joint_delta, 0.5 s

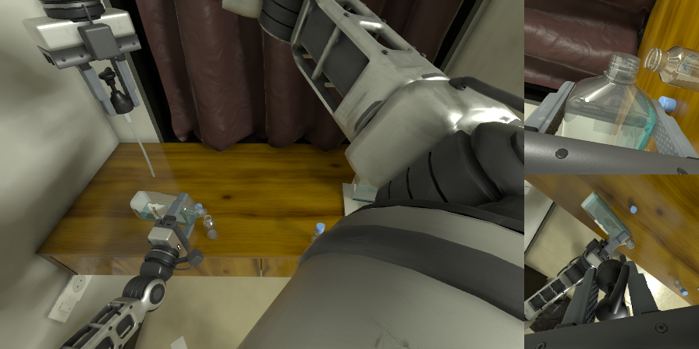R joints 107 31 -88 78 -77 104 -134, 501 -158 1162, 0 0 -100, 5 -100 0, 30. L joints 42 4 -91 61 70 26 73, 472 -187 864, 53 -85 0, -5 -3 -100, 79. Torso joints 463. Base. Head -48 45. Camera 95 -60 1338, 47 -52 -71, -74 -67 0

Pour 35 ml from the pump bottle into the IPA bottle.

R500500500501500500500490 L499508505510500494488494 B500500500
